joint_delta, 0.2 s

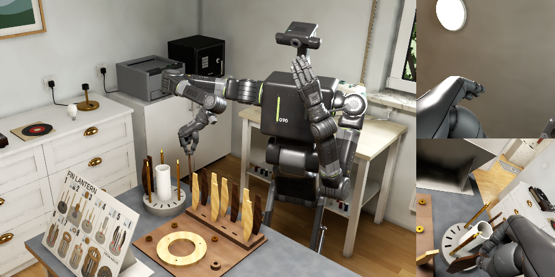R joints 115 74 -110 139 -115 108 -59, 330 -357 1096, 3 0 -100, 48 -88 1, 0, tips 15 37 125, 17 53 126, 6 45 62, -10 43 56, -22 42 51. L joints 29 -2 -18 136 -60 25 -168, 220 39 1453, -58 -62 53, -64 -4 -76, 96, tips 15 12 123, 21 -106 124, 4 -106 125, -13 -107 122, -28 -104 102. Torso joints 381. Base. Camera 1669 294 1885, -83 -35 -44, -39 92 0

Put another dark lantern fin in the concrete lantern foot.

R540396433425655573794500t503514496i502488496m500500500r500500500l500500500 L500500498500499499500500 B500500500
